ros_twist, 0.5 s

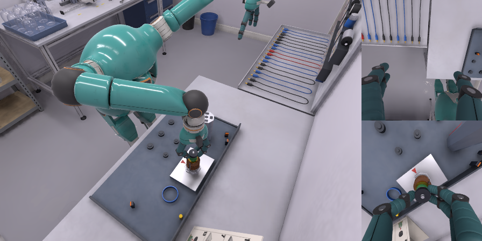R 566 -240 129, 1 0 -100, 54 84 1, 22, tips 0 -20 145, 12 19 146, -12 19 146. L 485 348 301, 0 0 -100, 0 -100 0, 126, tips 0 75 145, 12 -74 147, -12 -74 147. Base. Camera 748 -564 728, -38 54 -76, 83 55 -2

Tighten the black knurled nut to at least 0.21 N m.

right_twist: {linear: {x: 0.001, y: -0.001, z: 0.000}, angular: {x: 0.00, y: 0.00, z: 0.00}}
right_gripper: {position: 0.033}
right_thumb: {thumb_x: 0.000, thumb_y: -0.042, thumb_z: 0.013}
right_index: {index_x: 0.000, index_y: 0.034, index_z: 0.008}
right_middle: {middle_x: 0.000, middle_y: 0.034, middle_z: 0.008}
left_twist: {linear: {x: 0.000, y: 0.000, z: 0.000}, angular: {x: 0.00, y: 0.00, z: 0.00}}
left_gripper: {position: 0.126}
left_thumb: {thumb_x: 0.000, thumb_y: 0.000, thumb_z: 0.000}
left_index: {index_x: 0.000, index_y: 0.000, index_z: 0.000}
left_middle: {middle_x: 0.000, middle_y: 0.000, middle_z: 0.000}
cmd_vel: {linear: {x: 0.000, y: 0.000}, angular: {z: 0.000}}
